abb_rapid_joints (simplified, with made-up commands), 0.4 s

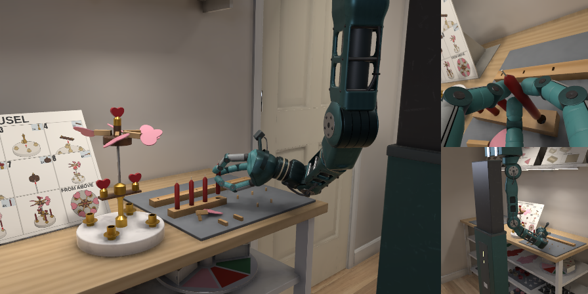R joints 31 -7 64 111 -96 26, 429 57 897, 82 52 -24, 9 -53 -84, 12, tips 0 -12 152, 15 9 153, -11 6 151. Torso joints 772. Base. Camera -368 689 1162, 77 -61 -18, -62 -78 0
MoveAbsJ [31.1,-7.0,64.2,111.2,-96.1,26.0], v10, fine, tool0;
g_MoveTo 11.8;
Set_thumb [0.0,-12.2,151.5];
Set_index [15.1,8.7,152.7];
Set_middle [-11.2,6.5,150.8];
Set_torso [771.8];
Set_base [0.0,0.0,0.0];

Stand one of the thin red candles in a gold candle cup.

MoveAbsJ [31.7,-8.1,66.1,110.3,-97.7,26.8], v30, fine, tool0;
g_MoveTo 0.0;
Set_thumb [0.0,-5.8,148.4];
Set_index [3.1,2.3,146.8];
Set_middle [-4.2,3.5,147.8];
Set_base [-0.1,0.0,0.0];
